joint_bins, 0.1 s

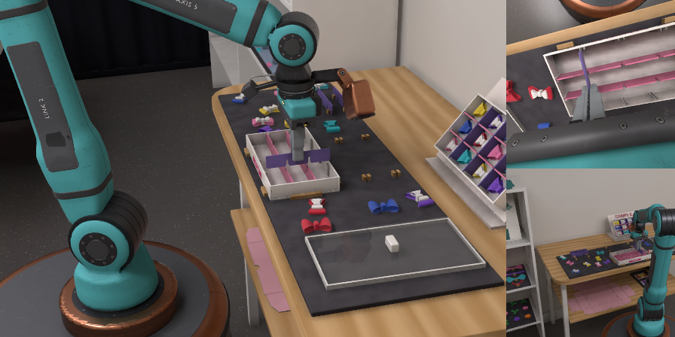R joints -4 -16 129 0 67 -20, 462 31 70, 0 0 -100, -41 91 0, 1. Camera 676 -1183 658, -22 87 -45, 97 22 -5

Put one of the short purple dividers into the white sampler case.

128 128 129 128 127 128 1
